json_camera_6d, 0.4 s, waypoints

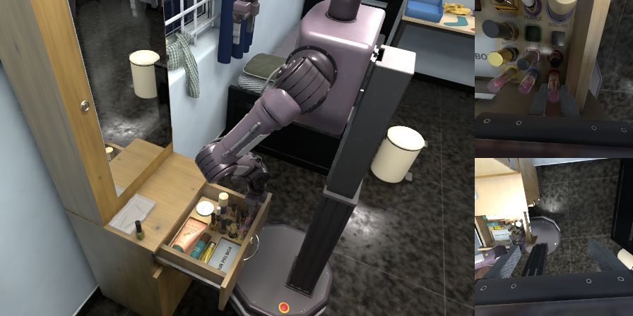R 21 -444 1193, -8 73 68, 41 -60 69, 110. L 62 207 1353, -8 72 69, 40 -61 68, 20. Base. Camera 1730, 8 -73 -68
{"right": {"position": [0.021, -0.444, 1.193], "rotation": [-0.909, -0.333, 0.251, 0.409, -0.598, 0.689], "gripper": 0.110}, "left": {"position": [0.062, 0.207, 1.353], "rotation": [-0.912, -0.331, 0.242, 0.402, -0.609, 0.683], "gripper": 0.020}, "base": [0.000, 0.000, 0.000]}

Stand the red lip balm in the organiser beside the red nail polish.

{"right": {"position": [0.021, -0.443, 1.193], "rotation": [-0.909, -0.333, 0.251, 0.409, -0.599, 0.688], "gripper": 0.110}, "left": {"position": [0.061, 0.214, 1.361], "rotation": [-0.909, -0.332, 0.251, 0.409, -0.599, 0.688], "gripper": 0.015}, "base": [0.000, 0.001, 0.000]}
